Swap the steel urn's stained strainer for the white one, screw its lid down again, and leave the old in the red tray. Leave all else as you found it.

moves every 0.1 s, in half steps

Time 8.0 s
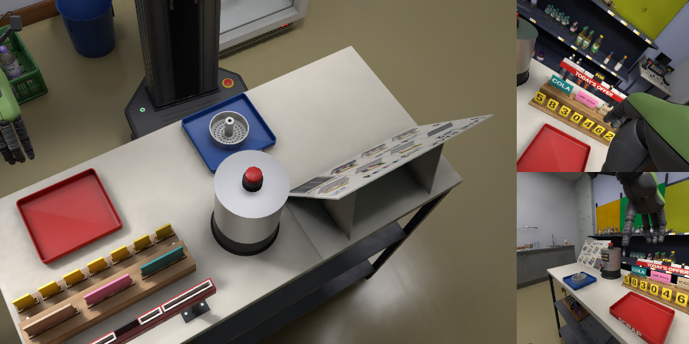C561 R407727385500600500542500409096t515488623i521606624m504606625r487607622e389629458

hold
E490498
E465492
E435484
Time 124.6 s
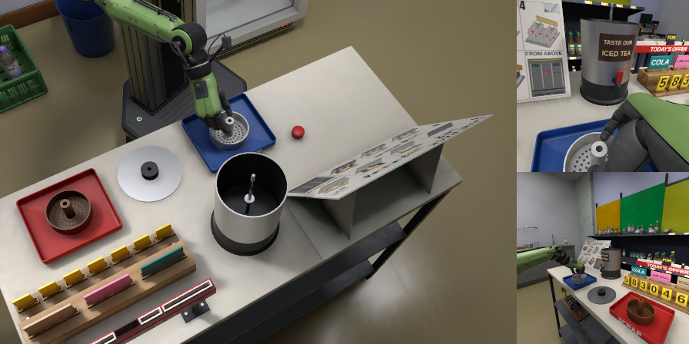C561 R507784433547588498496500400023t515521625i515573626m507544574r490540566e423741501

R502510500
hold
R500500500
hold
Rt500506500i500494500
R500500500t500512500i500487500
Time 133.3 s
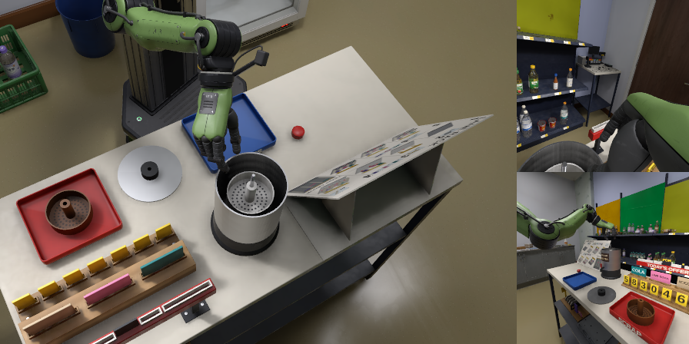C561 R504728376529590468464479409022t515521624i515572626m506544574r490540566e451721457

R427524538471462543500
R439538539477460546500
R447550542486460551500
R450560545492460553500
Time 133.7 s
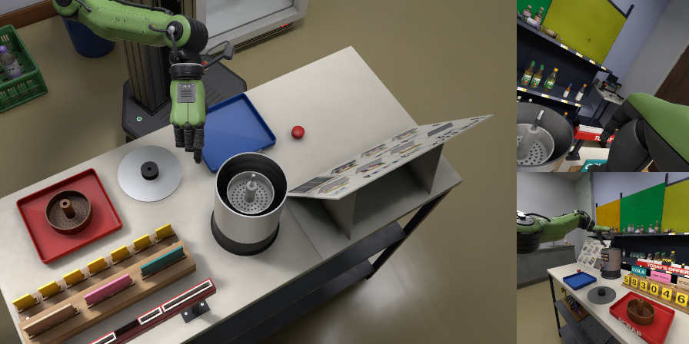C561 R490736384507591459502459409022t515521624i515572626m506544574r490540566e425720463

R454564545494458554500
R458564545496456552500
R463562542494452548500
R467560540495450544500
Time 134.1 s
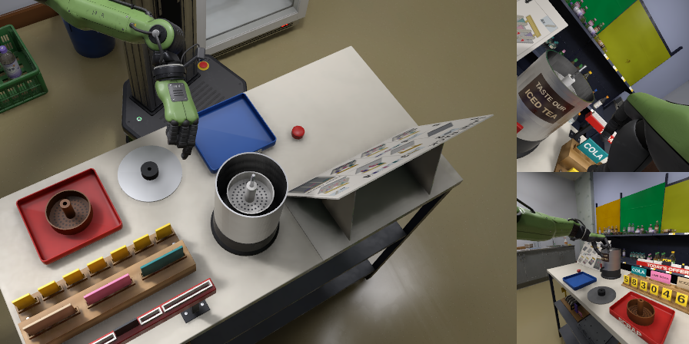C561 R480749393488588454547464419022t515521624i515572626m506544574r490540566e409713467

R467562538501462542500
R467564540505478541500
R467566540509490541500
R467566540511496540500
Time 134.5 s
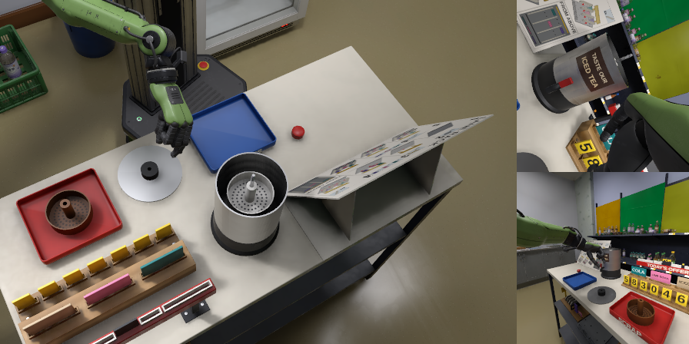C561 R472762401469584455567485427022t515521624i515572626m506544574r490540566e404713472

R463572542513494530500
R459576540512490520500
R464568528509482511500
R476556517504478504500
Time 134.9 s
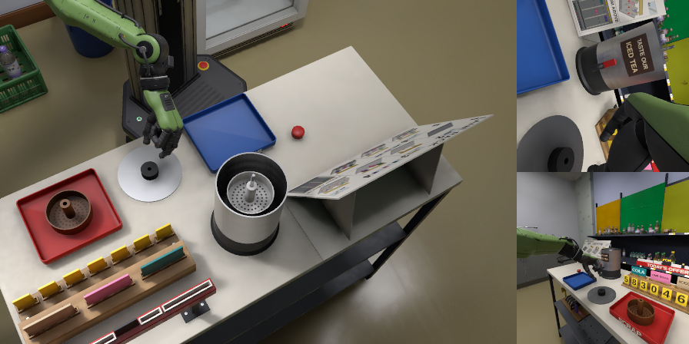C561 R464776407462582457575500434022t515521624i515572626m506544574r490540566e403717479

R489532507502486502500
hold
hold
R500500502
